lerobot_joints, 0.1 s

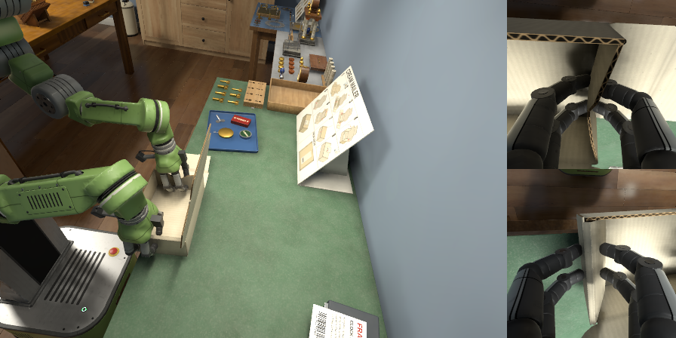R joints -5 -15 74 49 63 -137 -31, 496 -114 878, -1 19 -98, -2 98 19, 19, tips 18 -17 145, 18 18 146, -18 18 147, -18 -17 145. L joints -15 -22 72 55 35 -115 -34, 509 95 844, 20 1 -98, -6 100 0, 0, tips 18 5 145, 18 -7 145, -18 -6 144, -18 6 145. Torso joints 697. Base. Camera 716 -446 1495, 1 71 -70, 99 10 12
{"right_j1.pos": -4.9, "right_j2.pos": -15.5, "right_j3.pos": 74.5, "right_j4.pos": 49.0, "right_j5.pos": 63.2, "right_j6.pos": -136.8, "right_j7.pos": -31.4, "right_grip.pos": 15, "right_thumb_x.pos": 18.2, "right_thumb_y.pos": -17.3, "right_thumb_z.pos": 145.2, "right_index_x.pos": 18.4, "right_index_y.pos": 17.5, "right_index_z.pos": 146.3, "right_middle_x.pos": -18.4, "right_middle_y.pos": 18.5, "right_middle_z.pos": 146.8, "right_ring_x.pos": -18.4, "right_ring_y.pos": -17.3, "right_ring_z.pos": 144.6, "left_j1.pos": -15.3, "left_j2.pos": -22.3, "left_j3.pos": 72.0, "left_j4.pos": 55.3, "left_j5.pos": 34.7, "left_j6.pos": -115.1, "left_j7.pos": -33.7, "left_grip.pos": 0, "left_thumb_x.pos": 18.0, "left_thumb_y.pos": 5.1, "left_thumb_z.pos": 144.5, "left_index_x.pos": 18.4, "left_index_y.pos": -6.8, "left_index_z.pos": 145.1, "left_middle_x.pos": -18.4, "left_middle_y.pos": -5.8, "left_middle_z.pos": 144.5, "left_ring_x.pos": -18.4, "left_ring_y.pos": 6.2, "left_ring_z.pos": 144.6, "t1.pos": 697.4, "forward.pos": 0.0, "left.pos": 0.0, "turn_left.pos": 0.0}

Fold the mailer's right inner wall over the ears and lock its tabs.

{"right_j1.pos": -10.8, "right_j2.pos": -13.9, "right_j3.pos": 71.7, "right_j4.pos": 49.4, "right_j5.pos": 53.0, "right_j6.pos": -136.2, "right_j7.pos": -28.8, "right_grip.pos": 15, "right_thumb_x.pos": 18.2, "right_thumb_y.pos": -16.8, "right_thumb_z.pos": 144.2, "right_index_x.pos": 18.4, "right_index_y.pos": 19.4, "right_index_z.pos": 146.2, "right_middle_x.pos": -18.4, "right_middle_y.pos": 20.4, "right_middle_z.pos": 146.8, "right_ring_x.pos": -18.4, "right_ring_y.pos": -18.3, "right_ring_z.pos": 144.6, "left_j1.pos": -15.5, "left_j2.pos": -22.5, "left_j3.pos": 71.7, "left_j4.pos": 55.7, "left_j5.pos": 34.3, "left_j6.pos": -114.3, "left_j7.pos": -34.0, "left_grip.pos": 0, "left_thumb_x.pos": 18.8, "left_thumb_y.pos": -25.0, "left_thumb_z.pos": 123.3, "left_index_x.pos": 18.4, "left_index_y.pos": 36.8, "left_index_z.pos": 109.7, "left_middle_x.pos": -18.4, "left_middle_y.pos": 35.4, "left_middle_z.pos": 110.7, "left_ring_x.pos": -18.4, "left_ring_y.pos": -36.8, "left_ring_z.pos": 109.7, "t1.pos": 697.2, "forward.pos": 0.0, "left.pos": 0.0, "turn_left.pos": 0.0}
